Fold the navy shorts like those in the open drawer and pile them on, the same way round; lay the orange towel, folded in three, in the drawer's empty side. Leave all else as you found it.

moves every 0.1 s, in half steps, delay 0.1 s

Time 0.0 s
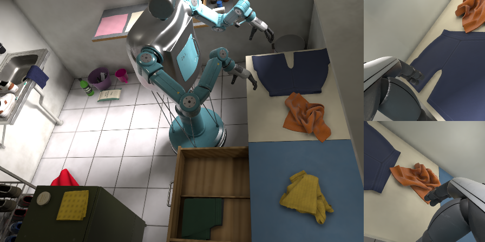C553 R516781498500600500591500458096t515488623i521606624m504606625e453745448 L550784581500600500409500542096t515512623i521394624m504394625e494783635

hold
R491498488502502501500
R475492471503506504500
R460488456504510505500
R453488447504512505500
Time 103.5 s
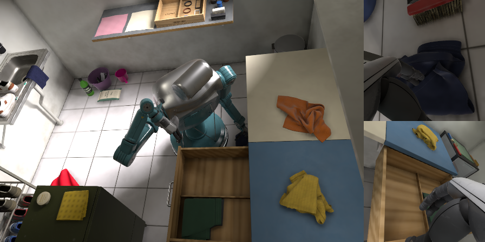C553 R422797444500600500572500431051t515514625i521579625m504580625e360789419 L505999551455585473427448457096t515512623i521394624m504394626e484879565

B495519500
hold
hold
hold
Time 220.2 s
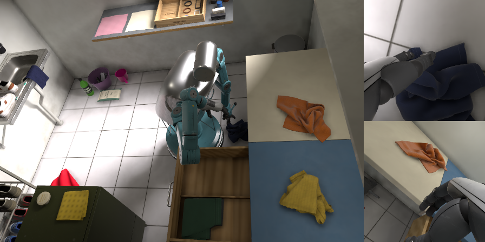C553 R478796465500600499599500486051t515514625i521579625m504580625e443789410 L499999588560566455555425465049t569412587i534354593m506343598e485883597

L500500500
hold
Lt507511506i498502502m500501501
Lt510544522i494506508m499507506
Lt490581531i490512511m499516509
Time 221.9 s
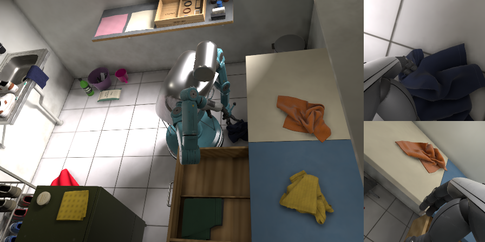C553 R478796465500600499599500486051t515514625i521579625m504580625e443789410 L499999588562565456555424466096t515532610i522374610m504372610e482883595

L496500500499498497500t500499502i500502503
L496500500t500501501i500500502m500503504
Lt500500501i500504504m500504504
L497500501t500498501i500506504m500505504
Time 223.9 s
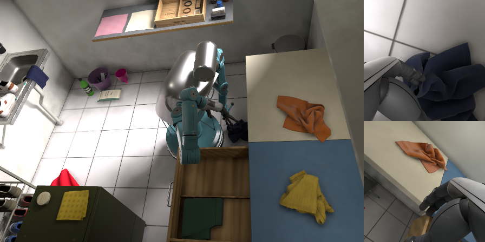C553 R478796465500600499599500486051t515514625i521579625m504580625e443789410 L496999588564562455553422467096t515510624i521397625m504395625e479883595

hold
hold
L492492507t500502499i500496498m500498500e532494547
L494482506501502503500e552488576
L507474499t500503499m500498500
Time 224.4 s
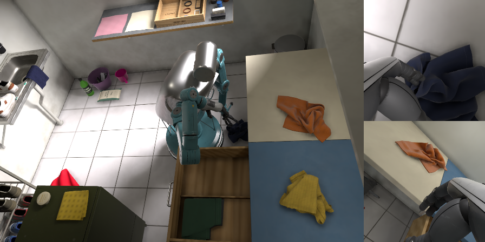C553 R478796465500600499599500486051t515514625i521579625m504580625e443789410 L495999589564563456553422466096t515512623i521397625m504394625e485882603

L503474499501502503500t500504498i500494497m500497499
L497476505t500501500i500496499m500499500
L498478508501500503500t500504498i500491496m500495498
L499482506503500504500i500493496m500497498
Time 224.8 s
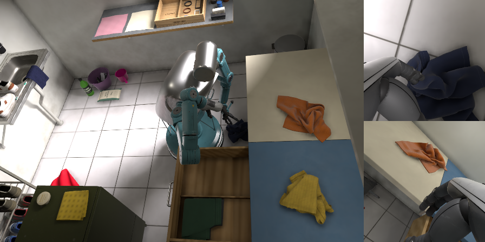C553 R478796465500600499599500486051t515514625i521579625m504580625e443789410 L495997590562565456555424465096t515515622i521393624m504391624e492879612

L497486505503500504500t500506497i500493496m500495497
L497486505503500504500t500501499i500498499m500499499
L496488507503500504500t500505497i500495497m500495497
L496490507503500504500t500499500i501500500m500500499
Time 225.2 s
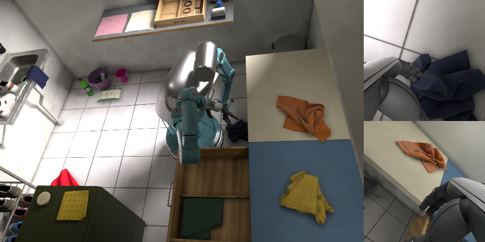C553 R478796465500600499599500486051t515514625i521579625m504580625e443789410 L494994591560567458557426464096t515520619i521387620m504387622e496877616

L497494505502500505500t500505497i500495496m500495496
L498496504t500505497i500495497m500495497
Lt498505496
Lt500502498
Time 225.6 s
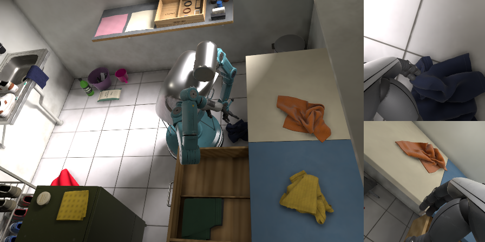C553 R478796465500600499599500486051t515514625i521579625m504580625e443789410 L493993592559569458559428463096t515524617i521383617m504382618e498876617

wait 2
L500500500
Lt500501500
hold
L500500500500498500500t500502499i500498499m500499499
L498500499500492500500
L497502496498486499500t500503498i500498498m500498498
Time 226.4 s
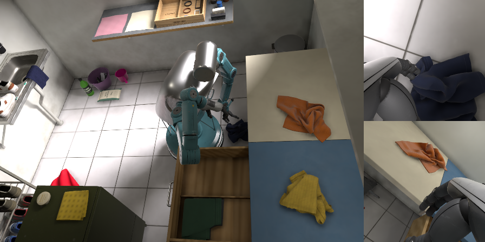C553 R478796465500600499599500486051t515514625i521579625m504580625e443789410 L493993592560569460559428465096t515526615i521380616m504380617e497876617

L496504495498482499500t500503498i500498498m500497498
L496504495498478499500i500498498
L496504495498476499500t500503497i500496497m500497497
L497504494498476499500t500503498m500497498
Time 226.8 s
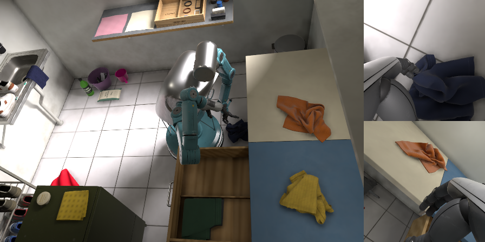C553 R478796465500600499599500486051t515514625i521579625m504580625e443789410 L493994591565568467563427474096t515529613i521378614m504377615e495877616

L496504495498478499500t500504497i500496497m500496497
L496504495496478498500t500503497i500497497m500497497
L497504494496476498500t500503496i500497496m500496496
L497504494498476499500i500498498m500498498
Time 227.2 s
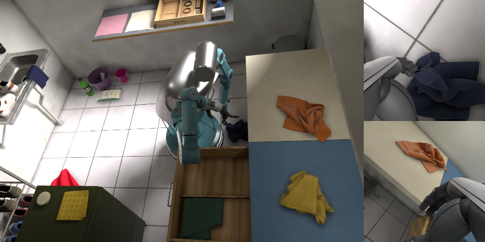C553 R478796465500600499599500486051t515514625i521579625m504580625e443789410 L492995591571567477566426486096t515533610i521374610m504373611e492878615

L498504495498480499500t500502497i500497497m500497497
L497504496498484499500
hold
Lt500501500
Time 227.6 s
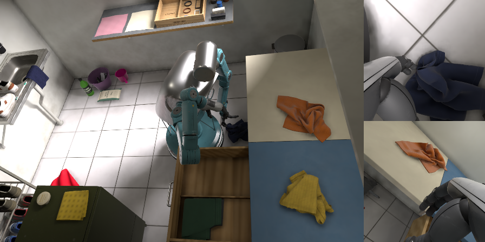C553 R478796465500600499599500486051t515514625i521579625m504580625e443789410 L492996590574566486566425496096t515536606i522371607m504370608e489879613

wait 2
Lt501500500
Lt510490507i502496498m500497500
Lt542462512i506491494m501489500
Lt560426502i510489492m501480496
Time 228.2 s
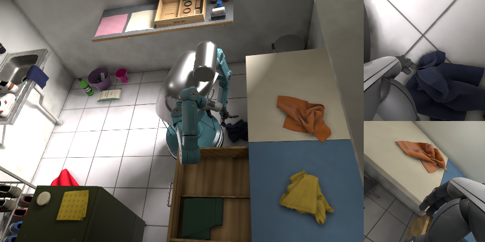C553 R478796465500600499599500486051t515514625i521579625m504580625e443789410 L492996590574566486566425496096t521531610i523368606m504368608e489879613

Lt547399479i510490491m501479491
Lt519414470i507492491m501488493
Lt497445475m501494494
Lt490475488
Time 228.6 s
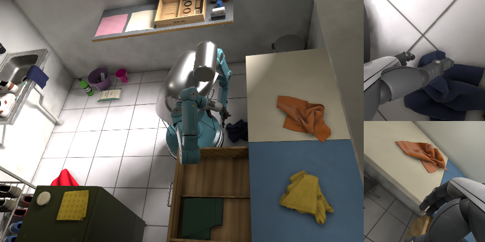C553 R478796465500600499599500486051t515514625i521579625m504580625e443789410 L492996590574566486566425496058t577423591i534355594m505345599e489879613

Lt492489496
hold
L500504500t497498499
L500514500
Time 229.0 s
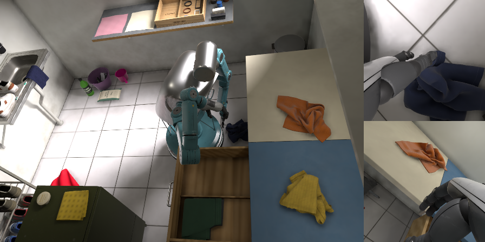C553 R478796465500600499599500486051t515514625i521579625m504580625e443789410 L492996590574566486566425496049t570413587i534354593m506343598e489879613

L498520499499498502500
L499522497
L500522500
L500520500
